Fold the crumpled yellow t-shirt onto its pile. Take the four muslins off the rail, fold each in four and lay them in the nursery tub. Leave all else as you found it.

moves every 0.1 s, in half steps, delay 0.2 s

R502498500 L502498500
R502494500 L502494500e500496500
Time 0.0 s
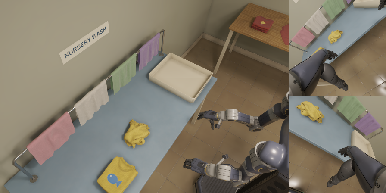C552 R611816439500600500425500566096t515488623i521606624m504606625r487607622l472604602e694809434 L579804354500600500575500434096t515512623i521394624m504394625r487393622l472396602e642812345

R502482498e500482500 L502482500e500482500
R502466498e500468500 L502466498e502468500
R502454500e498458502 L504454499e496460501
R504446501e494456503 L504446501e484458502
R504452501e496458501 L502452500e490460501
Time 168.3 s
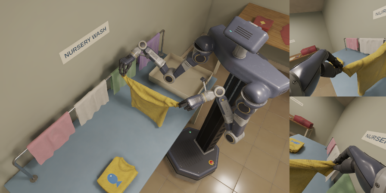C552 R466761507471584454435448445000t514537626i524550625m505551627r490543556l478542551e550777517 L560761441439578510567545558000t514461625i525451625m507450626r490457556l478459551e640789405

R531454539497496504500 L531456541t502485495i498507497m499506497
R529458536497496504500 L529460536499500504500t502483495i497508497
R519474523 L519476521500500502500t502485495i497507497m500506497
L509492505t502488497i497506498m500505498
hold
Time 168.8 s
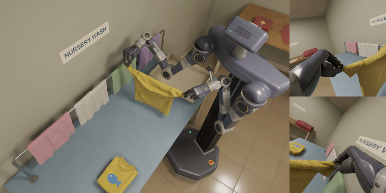C552 R473751516470582452438445445000t514537626i524550625m505551627r490543556l478542551e547773522 L567751451436577508565548559000t514460625i525450626m506449626r490457556l478459551e629788419

hold
Lt502488496
hold
hold
hold
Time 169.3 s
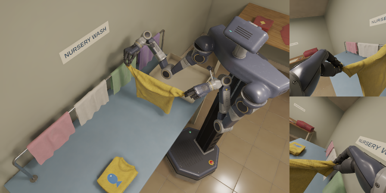C552 R473751516471582452438445444000t514537626i524550625m505551627r490543556l478542551e547773522 L567751451437577508565548559000t514460626i524450626m506449626r490457556l478459551e629788419

hold
hold
hold
hold
hold
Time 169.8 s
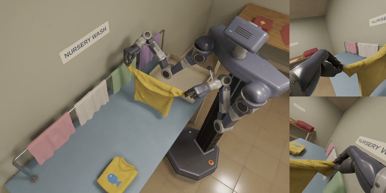C552 R473751516471582452438445444000t514537626i524550625m505551627r490543556l478542551e547773522 L567751451437577508565548559000t514460625i524450626m506449626r490457556l478459551e629788419

hold
hold
hold
hold
hold
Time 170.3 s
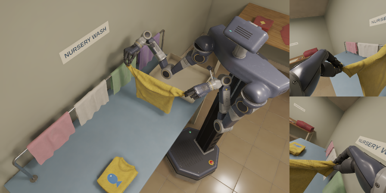C552 R473751516471582452438445444000t514537626i524550625m505551627r490543556l478542551e547773522 L567751451437577508566548559000t514460625i524450626m506449626r490457556l478459551e629788419

hold
hold
hold
hold
hold
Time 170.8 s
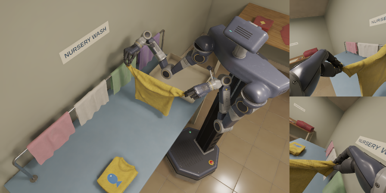C552 R473751516471582452438445444000t514537626i524550625m505551627r490543556l478542551e547773522 L567751451437577508565548559000t514460625i524450626m506449626r490457556l478459551e629788419

hold
hold
hold
hold
hold
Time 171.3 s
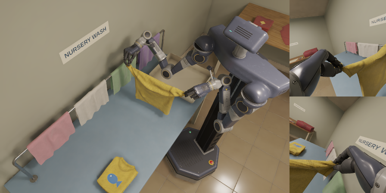C552 R473751516471582452438445444000t514537626i524550625m505551627r490543556l478542551e547773522 L567751451437577508565548559000t514460625i524450626m506449626r490457556l478459551e629788419

hold
hold
hold
hold
hold
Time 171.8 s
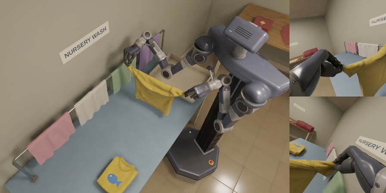C552 R473751516471582452438445444000t514537626i524550625m505551627r490543556l478542551e547773522 L567751451437577508565548559000t514460625i524450626m506449626r490457556l478459551e629788419

hold
hold
hold
hold
hold
hold
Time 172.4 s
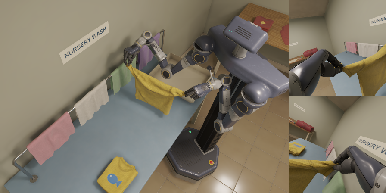C552 R473751516471582452438445444000t514537626i524550625m505551627r490543556l478542551e547773522 L567751451437577508565548559000t514460625i524450626m506449626r490457556l478459551e629788419

hold
R520520519 L515522522
R537544537 L528546542
R539552540 L530552545
R532550533 L525552538
R522550519 L515552522500500500500
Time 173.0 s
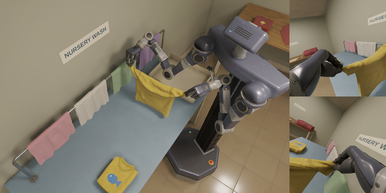C552 R479759523470582452438445445000t514537626i524550625m505551627r490543556l478542551e552776522 L571759458436577508565548559000t514460625i524450626m506449626r490457556l478459551e631789416

R513550508 L509552509
R502550498500502500500 L502552498500500500500
R495552489 L495552489
R489550476500502502500 L487550478500500502500
R482550467500504502500 L482550469
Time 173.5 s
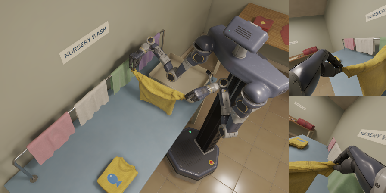C552 R480774525470582451437445445000t514537626i524550625m505551627r490543556l478542551e559781520 L572774461436577508565548559000t514460625i524450626m506449626r490457556l478459551e637789407

R477550462498504502500 L479550461500498502500
R475548458498504502500 L474550456t502487496m500505497
R474548456 L474550456498500502500t502485495i498508497m500506497
R474548456500504502500 L474548458t503484494i497509497m500507496
R475546460499504504500 L475544460500498502500t503482494m499508496e524488469
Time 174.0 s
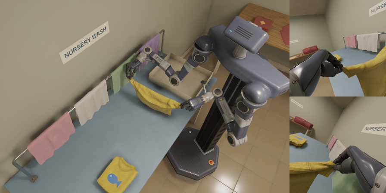C552 R473788514468581451436443448000t514537626i524550625m505551627r490543556l478542551e564784514 L565788450435576506564550559000t514460625i525450626m506449626r490457556l478459551e647787395

R477544460497504504500 L477544460499498504500t503480492i496510496m499509495e520490474
R477544462 L477546462t503478492i496510496e521492479
R477544462500504502500 L477546460t503481493i497509497m499508496l500499500
R477542460 L477544460500500502500t503479492i497510496
R477542460500504502500 L475542460t503478492m498509495
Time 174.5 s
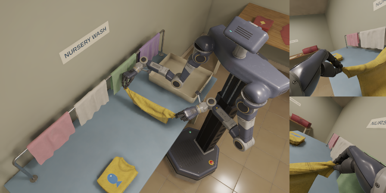C552 R466801503464580451435441451000t514537626i524550625m505551627r490543556l478542551e566785510 L557801439434575505562551559000t514460625i524450625m507450626r490457556l478458551e653784388

R475542460499504504500 L475542460500498502500
R475540460497504504500 L475540460
R473538460 L475538458498498502500t503481493i495508497m499508496
R474538458500504502500 L474538456t503479492i495509496m499509495
R474536458500504502500 L474538458500500502500t503481493m499508496
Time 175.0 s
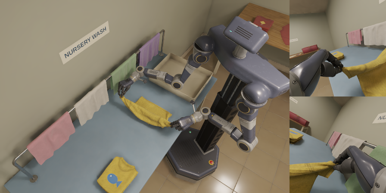C552 R458813492462578451435440454000t514537626i524550625m505551627r490543556l478542551e564785507 L549813428432574504561553559000t514460625i525451625m506450626r490457556l478458551e657783388

R474534458500504502500 L474536458499500504500t503480492m499509495
R472532456500504502500 L472534456t503479492i496511496
R472532456497504504500 L472532454498498502500
R472532456497504504500 L472532454
R472530454500504502500 L470530455500498502500
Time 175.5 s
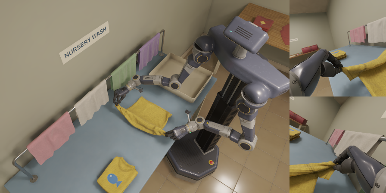C552 R449823480459577452435438457000t514537626i524550625m505551627r490543556l478542551e558782504 L541823416431572503560555559000t513460625i524450626m507450625r490457556l478458551e657784391

R470528453500504502500 L470530453t503481493i497510496m499508496
R472526458500504502500 L474526456500500502500t504479492i497511495m498509495e484506512
R483514473 L485516474
L497504494
R504498501 Lt503482493i496509496m500508496
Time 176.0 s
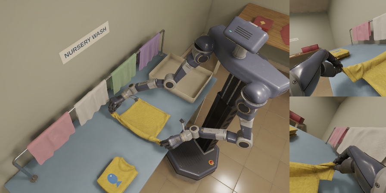C552 R441831469457576452434437459000t514537626i524550625m505551627r490543556l478542551e548776501 L533831405430572502559555559000t513459625i525450625m505450625r490457556l478458551e654785394

Lt503487496i497507498m501505498
Lt502489497i498506498
hold
R500498500 L500498498l501501500
L498498498
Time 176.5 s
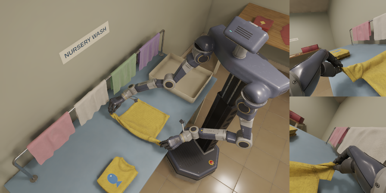C552 R442831469456576452434437459000t514537626i524550626m505551627r490543556l478542551e548776500 L533831405430572502559555559000t514460625i525450626m506449626r490457556l478458551e654786394

hold
hold
hold
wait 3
B501501500
B509505500
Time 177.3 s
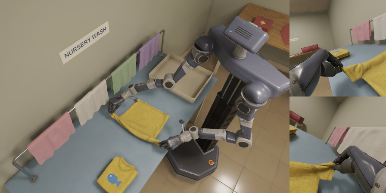C552 R441831469456576452434437459000t514537626i524550626m505551627r490543556l478542551e548776501 L532831405430572502559555559000t514460625i525450626m506449626r490457556l478459551e654786395

L502498498 B521511500
B533518500
R495504489500500500500 B541522500
B543523500
R498500498 B539521500
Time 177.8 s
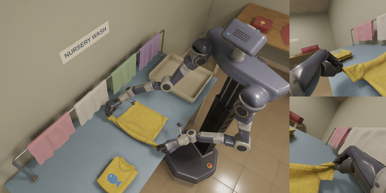C552 R433831457456576452434436460000t514537626i524550626m505551627r490543556l478542551e539776488 L524830393430571502559556559000t514460625i525450626m506449626r490457556l478459551e645786382

B529516500
B516508500
L511492512498500502500
L507494511
hold
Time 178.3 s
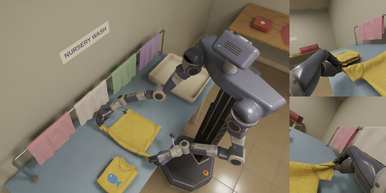C552 R423831443456576452434437459000t514537626i524550626m505551627r490543556l478542551e530776476 L515831379430572502559555559000t514460625i526450626m506449626r490457556l478459551e637785369

hold
hold
hold
hold
hold
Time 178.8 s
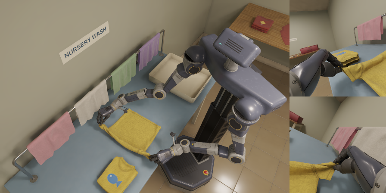C552 R424831444456576452434437460000t514537626i524550626m505551627r490543556l478542551e530775476 L515831380430572502559556559000t514460625i526450626m506449626r490457556l478459551e637786370

hold
hold
R502500498 L500502498
R500510500e498510500 L500512498e500512502
R502526500e498528500 L502526500e500530500
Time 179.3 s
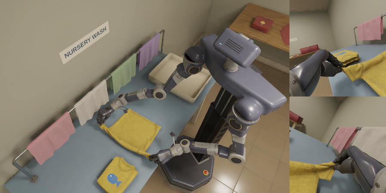C552 R424831444456576452434436460000t514537626i524550626m505551627r490543556l478542551e530776476 L515831380430571502558556559000t514460625i526450626m506449626r490457556l478459551e637786370

R502538500e498538502 L504540501e500540500
R502544500e494536501 L502546500e498542502
R502544500e492536501 L502544500e497542504
R502536500e502542498 L502536500e500540502
R502518500e506534499 L502520500e502530498
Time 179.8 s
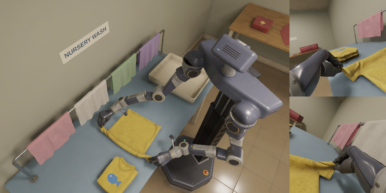C552 R424842444456576452434436460000t514537626i524550626m505551627r490543556l478542551e529785477 L515842380430571502559556559000t514460625i525450626m506449626r490457556l478459551e636796371

hold
hold
hold
hold
Ri497492496 Lt502489496m500505497r500500501
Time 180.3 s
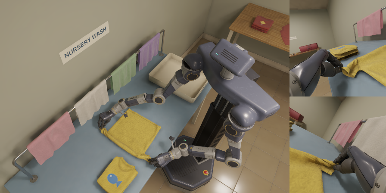C552 R424845444456576452434436460000t514537626i524550626m505551627r490543556l478542551e530789476 L515844380430571502558556559000t514460625i525450626m506449626r490457556l478459551e637799370

Rt502516494i500501500m501496496r500499502l500499501 Lt502495498i498500500m500499499r500501502l500500501
Rt501500498i500510501m502509499r500498506l501499503 Lt501508499i500490500m500489499r500502506l501501503
Rt501488498i501518500m501518499r500497506l501498507 Lt501516499i499486499m500482499r500502508l500501505
Rt501485499i500519499m500518499r500499507l500499504 Lt501517499i499482499m500483500l500501504
Ri500512497 Lt500511500i499487500m500491501r500501504
Rt500495500m500504500r500501503l500500502 Lt500504500i499494500m500497500r500500502l500500502
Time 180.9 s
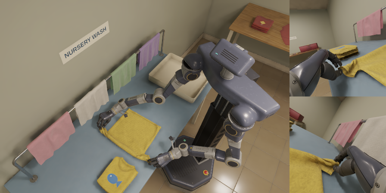C552 R424845444456576452434436460022t515528624i524565626m506567625r490540563l479540556e530789476 L515845380430571502559556559023t515473624i524436625m506433625r490459564l478460556e637799370

Ri500501500 Li500499500
Rm500499500 Ll500500502
Rm500499500l500500501 Ll501500501
hold
Ll501501501
Rl501499501
R502496502 L504496501
R498486512 L518486499
R495474522 L531476496
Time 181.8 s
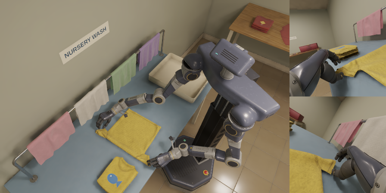C552 R424845445456576452434437460032t515523624i524570625m506570625r490541566l479539560e530789477 L515844380430571502559556559032t515477624i524430625m506430625r490459566l479461559e637799370

R500466526 L534470503
R510462528 L529464512500500498500
R522454529505498497500 L520454527495506491500
R534444529511496493500 L516444543490512483500
R550436531513496492500 L514436557487514478500
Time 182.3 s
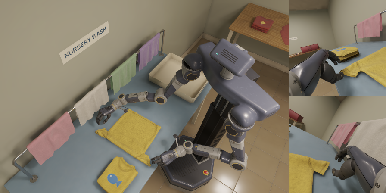C552 R425836452457577453434438458032t515523624i524570625m506570625r490541566l479539560e535793479 L522835383432574502561555557032t515477624i524430625m506430625r490460566l479461559e643796364

R564432533514496490500 L512434570487514476500
R570438536514496490500 L515440581487516476500
R571450540516496490500 L517452583487516476500
R571470544516494490500 L519472581489514478500
R568486546514494490500 L523488580491512481500
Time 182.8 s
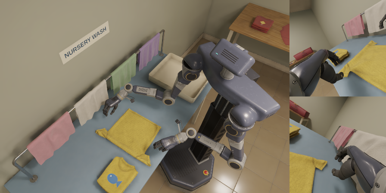C552 R442820462466587464431451448032t515523624i524570625m506570625r490541566l479539560e550800482 L527820402450587501579545542032t515477624i524430625m506430625r490460566l479461559e638799368

R566496548514494490500 L526496576491508481500
R566500550514494490500 L529502579492508483500
R569502554514496490500 L531504581492508483500
R571504556516496490500 L533504581492508483500
R571508558516494490500 L537506582492506483500
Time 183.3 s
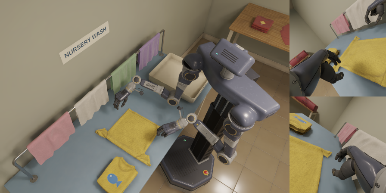C552 R461819476475594475429465439032t515523624i524570625m506570625r490541566l479539560e559802483 L535819425467594497589533531032t515477624i524430625m506430625r490460566l479461559e626802378

R567510556514494490500 L538510578494506485500
R542506534509496493500 L524506548497504492500
L508502513499502496500
R502500500 L502500498
hold
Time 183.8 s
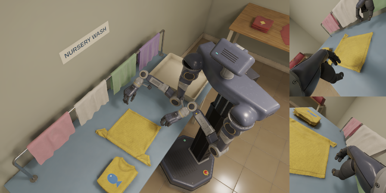C552 R474821487482597484429476434032t515523624i524570625m506570625r490541566l479539560e563802482 L542821440477597493594524525032t515477624i524430625m506430625r490460566l479461559e619803387

R502496500
R502488500e500490500 L502488500e504490501
R502472500e500472500 L504472501e504472501
R502458498e500460500 L504458501e502460500
R502450498e498458502 L503452496e500458500
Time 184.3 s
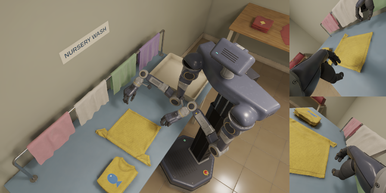C552 R474818487483597483429476434032t515523624i524570625m506570625r490541566l479539560e563800482 L542818440477597494594524525032t515477624i524430625m506430625r490460566l479461559e619800387

R502448498e496458501 L502452498e498460502
R502456498e498460500 L502458500e498460500
R502470498e504460499 L502470500e503460496
R504486501e504476499 L502486500e503476496
hold
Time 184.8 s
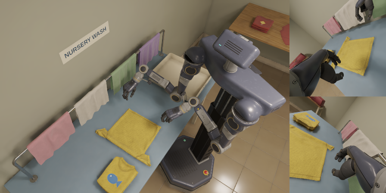C552 R474806487483597484429476434032t515523624i524570625m506570625r490541566l479539560e563788483 L542806440477597494594524525032t515477624i524430625m506430625r490460566l479461559e619789387

hold
hold
hold
R503538496500494500500t500496500i500504500m500505500 L488538512500496500500t500504500i500495500m500495500
R503580494502488500500t500495500i500505500 L474580525500494500500t500505500
R505590497502486498500 L470590528502492498500
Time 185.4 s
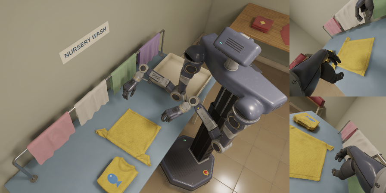C552 R474807487482597483430476433032t515523624i524570625m506570625r490541566l479539560e563787482 L541807440477597494594524526032t515477624i524430625m506430625r490460566l479461559e618788388

R505584497502486498500 L472584526502492498500
R503576496502486500500 L477576521502492500500
R503568496502486500500 L481568518502492500500
R505558497502486500500 L486560514502492498500
R504552499502486500500 L490554511502492498500
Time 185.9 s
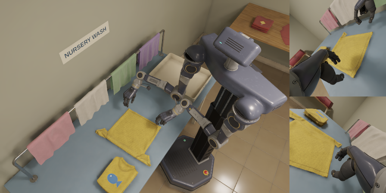C552 R474831486486597483439478424041t515519624i524575625m506575625r490541566l479539560e562787483 L533830447479597492592523533041t515481624i524425625m506425625r490460566l479461559e613787396

R502544498502490500500 L495546505500494498500
R502538498500492498500 L498538502500496500500
R502532498 L500532500
R502528500 L504528499
R502522500 L504522499
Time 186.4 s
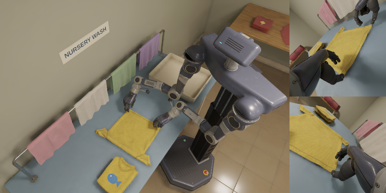C552 R474844486489598482447479418041t515519624i524575625m506575625r490541566l479539560e557786485 L531844450480598492590521538041t515481624i524425625m506425625r490460566l479461559e610786400

R502516500 L502518500
hold
R504504499 L502502498
hold
R502504498
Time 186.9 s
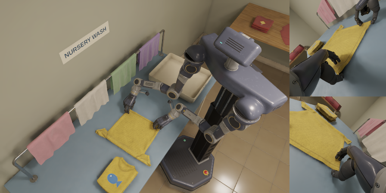C552 R474849486489598482447479418040t515519624i524575625m506575625r490541566l479539560e556786485 L531849450480598492590521538041t514481624i524425625m506425625r490460566l479461559e609786401

Rt500504500i500496500m500496500 Lt501496500i500504500m500504500
Rt499505500i500495500m500495500 Lt501495500i500505500
Ri500495500m500495500 Li500505500m500504500
R503504496500500502500t500504500i500495500m500495500 Lt500496500i500505500m500504500
Rt500503500i500495500m500495500 Lt500497500i500505500m500504500
Rt500503500i500495500m500495500 Lt500497500i500505500m500504500
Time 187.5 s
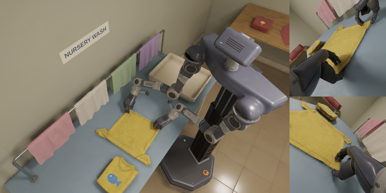C552 R474849486489598483447479418030t515523624i524569625m506569625r490541566l479539560e556786485 L531849450480598492590521538031t515476624i524431625m506430625r490460566l479461559e609786401

Rt500504500i500495500m500495500 Lt500497500i500505500m500504500
Ri500495500m500495500 Lt500497500i500505500m500504500
Rt500504500i500495500m500495500 Lt500497500i500505500m500504500
Rt500504500i500495500m500495500 L502500500t500496500i500505500m500504500
Rt500504500i500495500m500495500 Li500505500m500504500
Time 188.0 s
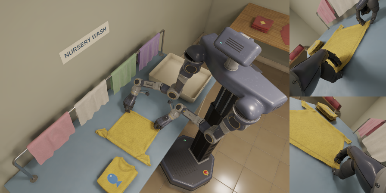C552 R474849486488598483447479418019t515527624i524561625m506561625r490541566l479539560e557786485 L531849449480598492590521538019t515472624i524439625m506437625r490460566l479461559e610786401

Rt500504500i500495500m500495500 Lt500496500i500506500m500505500
Rt500505500i500495500m500495500 Lt499496500i500506500m500505500
Ri500494500m500495500 Lt499496500i500506499m500505500
Rt500505500i500494500m500495500 Lt500496500i500506499m500505500
Rt500505500i500494499m500495500 Lt500496500i500505499m500505500
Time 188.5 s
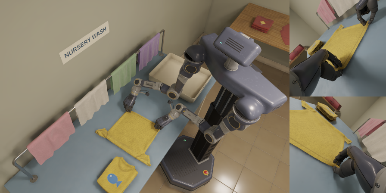C552 R474849486488598483447479418005t515533624i524553626m506553626r490541566l479539560e557786485 L531849450480598492590521538006t515466624i524448626m506444625r490460566l479461559e609786401

Rt500505500m500495500 Lt500495500i499504499m500505500
Rt500506500i499497499 Lt500494500m500505500
Rt500503499m500497498 Lt500493499m500506499
Rt500511497i498494498m499494497r500500499l500500499 Li499502499m500503498
Rt501517494i497491496m499490495r500500497l500500497 Lt501486495i498506498m499507496r500500498l500500499
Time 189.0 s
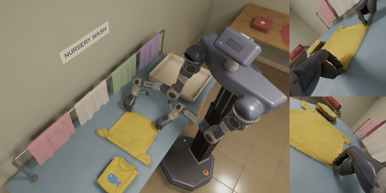C552 R474849486488598483447479418000t515535625i524549625m507550627r490541566l479539560e557786485 L531849450480598492590521538000t515465626i524450625m507449627r490460566l479461559e609786401

Rt502521493i496489496m499489494 Lt502480493i497509497m499509495r500500497l500500497
Rr500500497l501500497 Lt502478492i496510496m499510495r500500497l501500497
Ri497490496r500500497 Lt502479492r500500497
Rl501501498 Lr500500497l501499498
Rr500500497l500500498 Li498510496r500500497l500500498
Rl500500498 Lr500500497l500500498
